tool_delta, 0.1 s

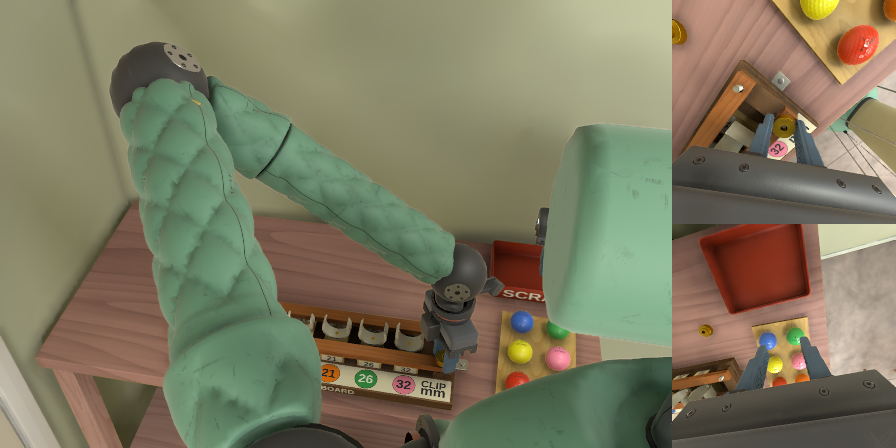R 383 879 844, 0 100 0, 98 0 -19, 44. L 173 959 717, 0 100 0, 29 0 -96, 29. Base. Camera 1022, -1 67 74, 100 1 0

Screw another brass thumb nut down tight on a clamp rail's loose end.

R500500500 L500501499500500498510 B500500500
